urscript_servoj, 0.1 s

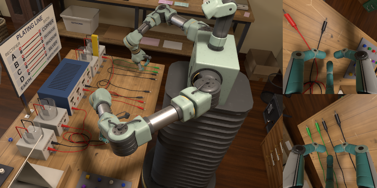R joints 88 50 -109 110 128 -112 60, 379 -314 901, -31 -23 -92, 73 56 -38, 23, tips 0 -20 133, 17 10 133, -17 10 133. L joints 81 47 -98 106 132 -121 68, 393 294 902, -33 21 -92, -77 51 39, 24, tips 0 20 133, 17 -10 133, -17 -10 132. Torso joints 407. Base. Camera 194 903 1829, 11 -71 -69, -98 -20 6
servoj([1.5411, 0.8669, -1.9026, 1.9183, 2.2265, -1.9551, 1.0425]) # right
rq_move(213) # right
set_thumb([0.000, -0.020, 0.133]) # right
set_index([0.017, 0.010, 0.133]) # right
set_middle([-0.017, 0.010, 0.133]) # right
servoj([1.4156, 0.8272, -1.7097, 1.8517, 2.3017, -2.1164, 1.1828]) # left
rq_move(213) # left
set_thumb([0.000, 0.020, 0.133]) # left
set_index([0.017, -0.010, 0.133]) # left
set_middle([-0.017, -0.010, 0.132]) # left
set_torso([0.407])
set_base([0.000, 0.000, 0.0000])

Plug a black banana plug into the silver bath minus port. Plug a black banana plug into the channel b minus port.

servoj([1.5429, 0.8073, -1.9982, 1.8274, 2.4147, -1.8819, 1.3120]) # right
servoj([1.4191, 0.7916, -1.7997, 1.7555, 2.4713, -2.0241, 1.4488]) # left
rq_move(212) # left
set_middle([-0.017, -0.010, 0.133]) # left
set_torso([0.405])
set_base([0.000, 0.000, 0.0002])
